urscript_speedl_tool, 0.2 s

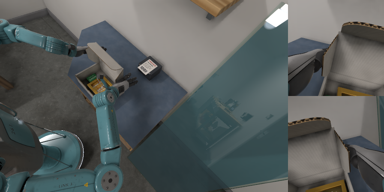R -48 625 402, -31 64 70, 94 13 30, 30, tips 57 104 74, 26 144 97, 4 153 102. L -163 625 518, 70 64 -32, -31 -13 -94, 29, tips 55 -104 74, 27 -144 97, 4 -153 102. Base. Camera 735, 14 88 45, 99 -16 0

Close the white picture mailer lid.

speedl(in_tool([0.029, -0.027, 0.007, -0.03, 0.00, 0.03]), a=5) # right
rq_move(174) # right
set_thumb([0.001, -0.005, 0.000]) # right
set_index([0.000, 0.000, 0.000]) # right
set_middle([0.000, 0.000, 0.000]) # right
speedl(in_tool([0.029, 0.027, 0.007, 0.03, 0.00, -0.03]), a=5) # left
rq_move(177) # left
set_thumb([0.000, 0.000, 0.000]) # left
set_index([0.000, 0.000, 0.000]) # left
set_middle([0.000, 0.000, 0.000]) # left
set_base([0.000, 0.000, 0.00])
